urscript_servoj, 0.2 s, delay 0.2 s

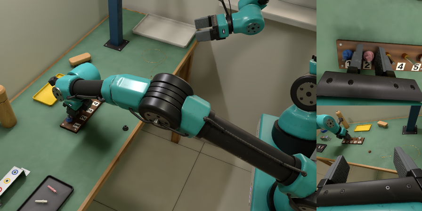R joints 24 0 139 127 38 20, 460 -291 260, 93 24 -28, 22 -97 -11, 94. L joints -8 62 60 154 -43 8, 817 41 38, 33 -7 -94, -23 -97 -1, 28. Camera 328 805 931, 17 -70 -70, -96 -28 6
servoj([0.4150, -0.0057, 2.4296, 2.2191, 0.6695, 0.3498]) # right
rq_move(0) # right
servoj([-0.1328, 1.0865, 1.0541, 2.6843, -0.7449, 0.1422]) # left
rq_move(180) # left

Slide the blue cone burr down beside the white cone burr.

servoj([-0.1459, 1.0496, 1.0382, 2.6921, -0.7983, 0.1574]) # left
